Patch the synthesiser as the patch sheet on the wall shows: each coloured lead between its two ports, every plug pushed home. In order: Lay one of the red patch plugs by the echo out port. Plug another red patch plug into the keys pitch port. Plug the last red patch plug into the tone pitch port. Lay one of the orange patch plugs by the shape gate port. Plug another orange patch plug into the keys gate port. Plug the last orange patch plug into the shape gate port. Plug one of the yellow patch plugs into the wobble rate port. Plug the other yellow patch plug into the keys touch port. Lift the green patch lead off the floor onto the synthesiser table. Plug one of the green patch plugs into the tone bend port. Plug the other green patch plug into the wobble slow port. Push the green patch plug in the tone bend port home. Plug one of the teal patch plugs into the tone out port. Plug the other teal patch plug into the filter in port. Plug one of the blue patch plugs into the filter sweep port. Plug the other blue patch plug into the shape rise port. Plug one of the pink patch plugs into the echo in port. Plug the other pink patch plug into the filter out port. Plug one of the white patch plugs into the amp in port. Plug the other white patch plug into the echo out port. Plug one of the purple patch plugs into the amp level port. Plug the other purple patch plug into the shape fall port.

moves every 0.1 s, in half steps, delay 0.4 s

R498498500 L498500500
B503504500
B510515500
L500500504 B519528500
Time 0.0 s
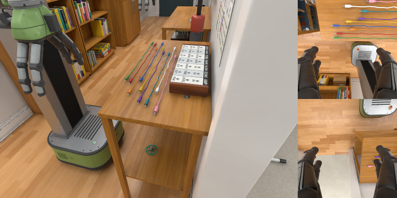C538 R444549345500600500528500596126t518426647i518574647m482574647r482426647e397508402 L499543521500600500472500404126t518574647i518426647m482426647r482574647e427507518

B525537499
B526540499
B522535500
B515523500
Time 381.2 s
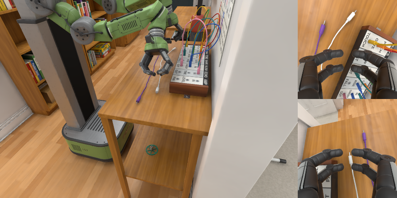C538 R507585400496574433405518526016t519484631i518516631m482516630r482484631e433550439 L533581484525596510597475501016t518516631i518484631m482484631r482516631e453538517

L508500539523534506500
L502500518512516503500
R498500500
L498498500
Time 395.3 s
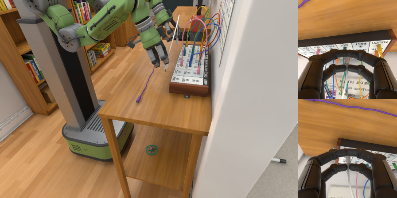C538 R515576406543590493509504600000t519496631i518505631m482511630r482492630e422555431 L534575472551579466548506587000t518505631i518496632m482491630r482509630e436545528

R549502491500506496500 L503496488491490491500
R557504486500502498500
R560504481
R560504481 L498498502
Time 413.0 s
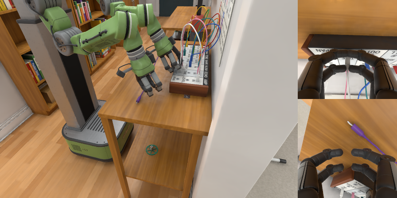C538 R503594385531595494461518590015t519484631i518516630m482516630r482484630e420556426 L531589419552584484528501596000t518505630i518496631m482491629r482511629e455534492

L488528505
L489526507
L491518507
L494510505
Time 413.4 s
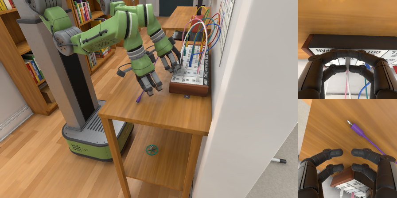C538 R503594386531595494461518590015t519484631i518516630m482516630r482484630e420556426 L531589419553584485527501596000t518505630i518496631m482491629r482511629e455534492

L496504504
L498500504r500472480
hold
L498500502m500527479
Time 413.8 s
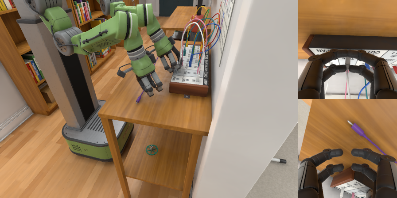C538 R503594385530595494461518590015t519484631i518516630m482516630r482484630e420556426 L531589419552584485527501596000t518505630i518496631m482491629r482511629e455534492

Lm500527478
hold
hold
hold
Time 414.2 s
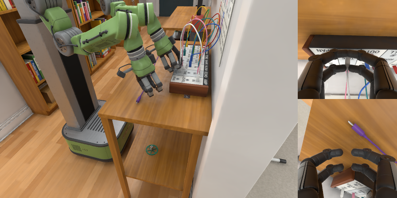C538 R503594385530595494461518590015t519484631i518516630m482516630r482484630e420556426 L531588419551585485528500596000t518505630i518496631m482491630r482510630e455534492

hold
Lt500481485
Lt500486488i500523481m500522483r500477483
Lt500498495i500507492m500509493r500490493
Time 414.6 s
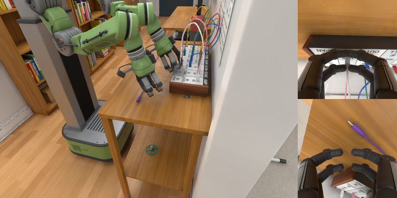C538 R503594385530595494461518590015t519484631i518516630m482516630r482484630e420556426 L531588419551585485528500596000t518505630i518496631m482491630r482510630e455534492

Lt500509501i500492499m500496500r500503500
Lt500511501i500488500m500493500r500506500
Lm500492501r500507501
Lt500504500r500507502
L498498502m500498501r500503501
Lr500500501
L494490505r500499500
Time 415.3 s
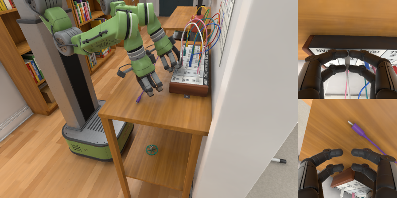C538 R503594385530595494461518590015t519484631i518516630m482516630r482484630e420556426 L531589419551585485528500596005t518512630i518491629m482489630r482511629e455534492

L489482505
L477474511500502500500
L466466518502504502500
R494494503493494509500 L460466539511514505500
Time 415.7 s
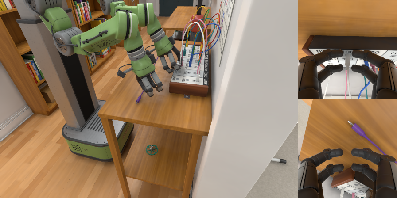C538 R503594385530595494461518590015t519484631i518516630m482516630r482484630e420556426 L530589419551585485528500596016t518516630i518484631m482484631r482517631e455534492

R488490501482488518500 L460472561519526510500
R484486502473482529500 L471484586528540515500
R480484504468476538500 L483494602536552520500
R480480504464472540500 L490500612541558524500
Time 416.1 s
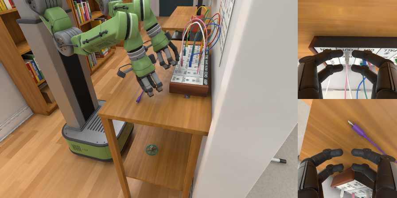C538 R503594385530595494461518590015t519484631i518516630m482516630r482484630e420556426 L526584421550585485529500596016t518516630i518484631m482484631r482516631e452534495

R478480502462472542500 L492502614543562526500
R478480502461472545500 L494500613545562525500
R478480504461472545500 L494500613545562525500e512498517
R479480506461472545500e507492513 L494502611543562526500e510500515
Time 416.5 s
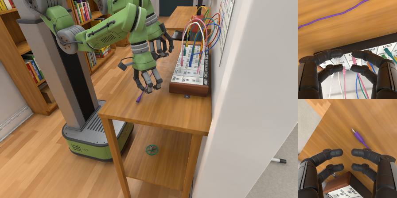C538 R499592385513597480445524580015t519484631i518516630m482516630r482484630e424554427 L519580438538592489555486582016t518516630i518484631m482484631r482516631e449535505

R481482506460472543500 L496502609543562524500
R481484508460472543500 L498504607545562523500
R483484508462474540500 L497502601543560524500
R485486506468478536500 L495502587538552520500
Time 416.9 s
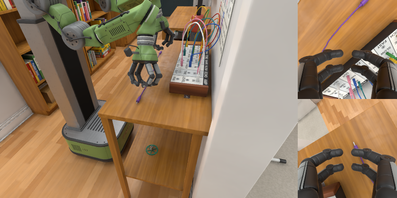C538 R494587384490588454423523559015t519484631i518516630m482516630r482484630e428552431 L517580462520598506588479542016t518516630i518484631m482484631r482516631e450534511

R487490505475482529500 L496502571532542517500
R490494503484488518500 L499502542519526510500
L500498516
R498500500
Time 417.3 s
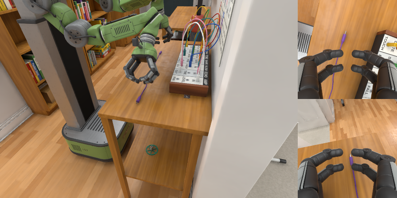C538 R490583385478566428407509537015t519484631i518516630m482516630r482484630e427552436 L517581485512595529599490493016t518516630i518484631m482484631r482516631e450535515

L498500500502500500500
hold
hold
hold
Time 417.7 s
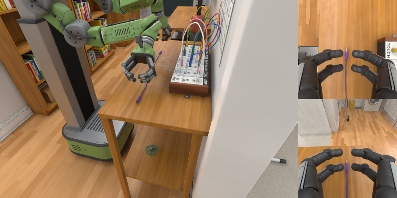C538 R488581385477553418404500527015t519484631i518516630m482516630r482484630e426552438 L517581496512591540596500472016t518516630i518484631m482484631r482516631e448536517

R496500498 L498500500
hold
R498500500
hold
hold
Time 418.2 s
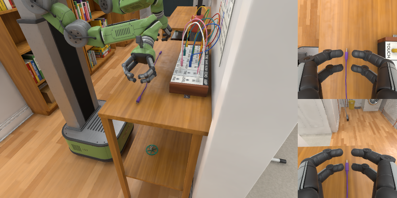C538 R489582385477553418404500527015t519484631i518516630m482516630r482484630e426552438 L517581495512591541596500472016t518516630i518484631m482484631r482516631e449536517

R500520502
R502542502
R502556502500500498500 L498500500
R502558502
R500550502
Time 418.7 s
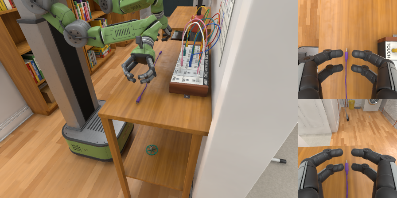C538 R488582385477553418404500527015t519484631i518516630m482516630r482484630e426552438 L517581495512591541596500472016t518516630i518484631m482484631r482516631e449536517

R498538502 L498498500
R498526502
R498516500
R498508500
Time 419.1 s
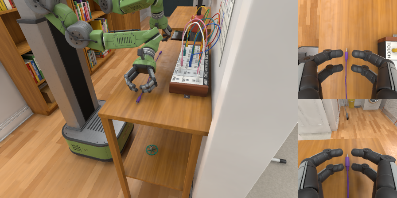C538 R489594385476553418404500528015t519484631i518516630m482516630r482484630e427553438 L517582495512591541596500472016t518516630i518484631m482484631r482516631e448536517

hold
hold
hold
Rt500505499i500495500m500495500r500504500
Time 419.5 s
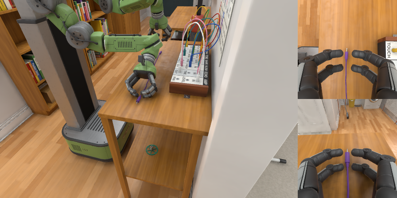C538 R489599385477553418404501528015t519484631i518516630m482516630r482484630e428554438 L517581495512591541596500472016t518516630i518484631m482484631r482516631e448536516

hold
Rt500505500i500495500r500505500
Rt500503500i500495500m500495500r500505500
Rt500503500i500495500
Rt500503500i500495500m500496500r500504500
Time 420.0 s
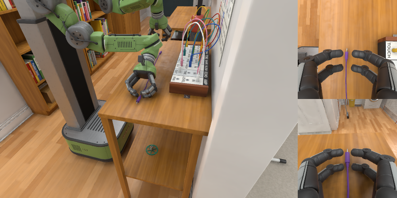C538 R489599385477553418404501527011t519487630i518514631m482515630r482486630e428554438 L517581495512591541596500472016t518516630i518484631m482484631r482516631e449536516

Rt500503500i500495500m500496500r500504500
Rt500504500i500497500m500495500r500505500
Rt500504500i500495500m500501500r500499500
Rt500505500i500494499m500501500r500499500
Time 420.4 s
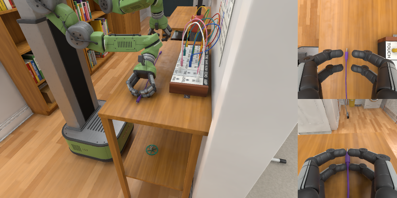C538 R489600386477553418404501527001t519491630i518508631m482511630r482490630e428554438 L517581495512591540596500472016t518516630i518484631m482484631r482516631e449536516

Rt500505500
Rt499506498
Rt499504496i500492495m500496498r500504498
Rt500510492i500483488m500487493r500513493
Rt500516486i500474478m500478485r500522484
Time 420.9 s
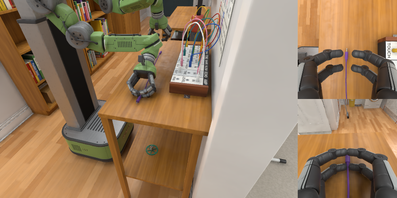C538 R489599386477553418404501527000t519494632i518506633m482510630r482491630e428554438 L517581495512591540596500472016t518516630i518484631m482484631r482516631e449536516

Rt500520482i500470472m500473478r500527478
R496498500t500520483i500470473
R498490500502500500500t500519484m500472479
R498482500506500499500
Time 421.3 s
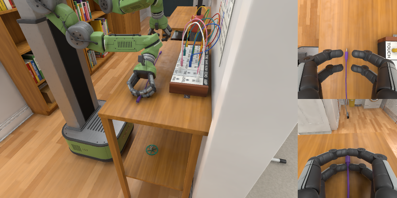C538 R489600386477553418404501528000t518495632i518505632m482510630r482492630e428554438 L517581495512591540596500472016t518516630i518484631m482484631r482516631e449536516

R498478502510500497500
R498478504515500494500m500473478
R501480506521500494500r500528477
R501482506525500493500
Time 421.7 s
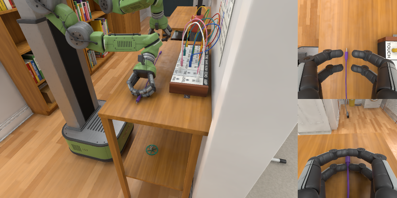C538 R489598386477554419404500527000t518496631i518505631m482509630r482491630e427554438 L517581495512591541596500472016t518516630i518484631m482484631r482516631e449536516

R501484506527500493500
R501484506527500493500
R501486506527500493500
R501486508527500493500 L498498500506500497500
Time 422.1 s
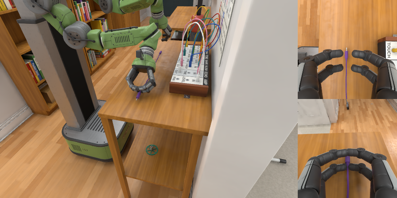C538 R490595387480565427404501527000t518496631i518505631m482509631r482491631e425554437 L517581495512591541596500472016t518516630i518484631m482484631r482516631e449536516

R501484508527502493500 L498500500517500494500
R501486506527502493500 L498502498529500493500
R501488506527500493500e505498491 L498504496539500490500e510490467
R501488506525500493500 L497504494545500487500
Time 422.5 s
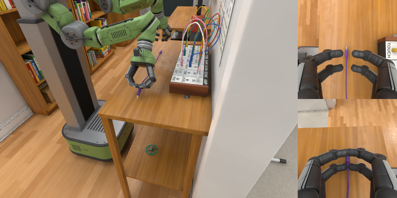C538 R490592388484580442404500527000t518496631i518505631m482509631r482491631e424553435 L517581495512590541596500472016t518516630i518484631m482484631r482516631e449536516

R498490504519500494500e505500493 L495504494547500485500e513484456
R498492504512500497500 L496504496541500488500
R498496504506500499500e504500498 L496504496533500490500e514484462
L498502498521500494500
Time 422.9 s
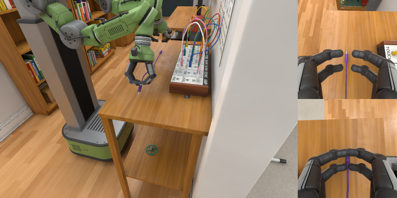C538 R491590390488591460404500527000t518496631i518505631m482509631r482491631e425552433 L517582495517577561596500472016t518516630i518484631m482484631r482516631e450535512

L498500500510500497500
hold
hold
hold
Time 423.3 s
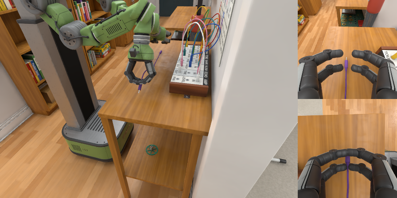C538 R491589391490594467404500527000t518496631i518505631m482509631r482491631e425552431 L516582495523555580596500473016t518516630i518484631m482484631r482516631e453532503

L498500502
hold
hold
L498500502
hold
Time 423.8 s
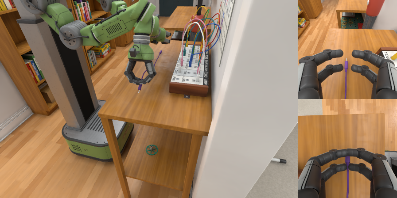C538 R491589391490594467404500527000t518496631i518505631m482509631r482491631e425552431 L516582495523553582596500473016t518516630i518484631m482484631r482516631e454532501

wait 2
L499520506
L497542512
L497552512
L499554510
L499550506
L498538504
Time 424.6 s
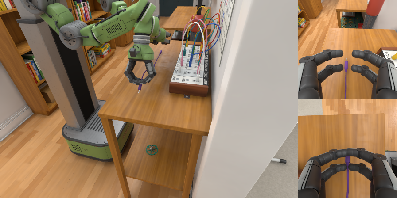C538 R491589391490594467404500527000t518496631i518505631m482509631r482491631e425552431 L516584495523553582596500473016t518516630i518484631m482484631r482516631e454532501

L498526502
L498516502
L498508500
hold
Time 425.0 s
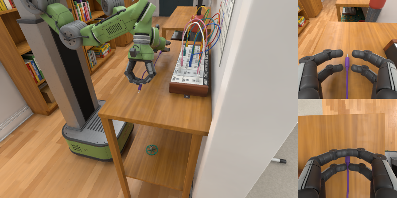C538 R491589391490594467404500527000t518496631i518505631m482509631r482491631e425552431 L516596497523552582596500473016t518516630i518484631m482484631r482516631e455536501

R500498500
Lm500501499
hold
Lt500498501i500503500m500503500r500497500
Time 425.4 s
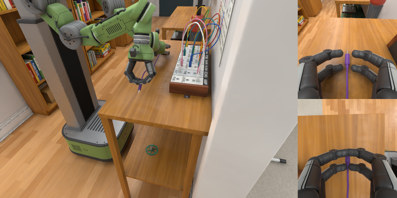C538 R491589391490594467404500527000t518496631i518505631m482509631r482491631e425552431 L516600497523553582596500473016t518516630i518484631m482484631r482516631e455537500

Lt500495500i500505500m500505500r500495500
L496502502i500505500
Lt500496500i500505500m500505500r500495500
Lt500497500i500505500m500505500r500495500
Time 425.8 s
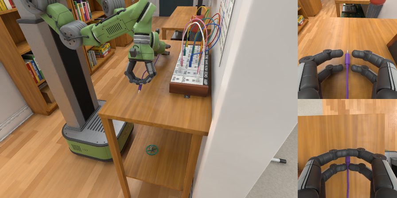C538 R491589391490594467404500527000t518496631i518505631m482509631r482491631e425551431 L516600497523553582596500473016t518516630i518484631m482484630r482516630e455537500

Lt500497500i500505500m500505500r500495500
Lt500496500i500505500m500505500r500495500
Lt500496500i500505500m500499500r500501500
Lt500496500i500505500m500499500r500501500
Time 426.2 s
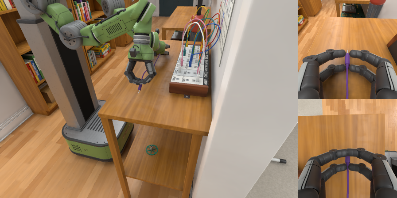C538 R491589391490594467404500527000t518496631i518505631m482509631r482491631e425551431 L516600497523553582596500473005t518511631i518490631m482489630r482511630e455537500

Lt500495500i500506500
Lt500495499i500506499
Lt500494498
Lt500496497i500507495m500504499r500496499
Lt500490492i500517488m500513493r500487493
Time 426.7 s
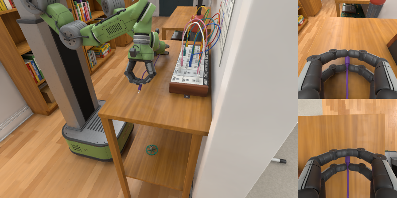C538 R491589391490594467404500527000t518496631i518505631m482509631r482491631e425551431 L516600497523553582596500473000t518507632i518494632m482490630r482510630e455537500

Lt500484487i500526479m500522485r500478485
Lt500480482i500530472m500527478r500473478
L498500502
R498498502500502498500 L498494502498500500500r500472478
R500498502502504498500 L498486502496500500500t500481484
R500496500502506500500 L500480502492498501500
R500496500502506500500 L502478502488496501500
R500496500502506498500 L504478502482494502500
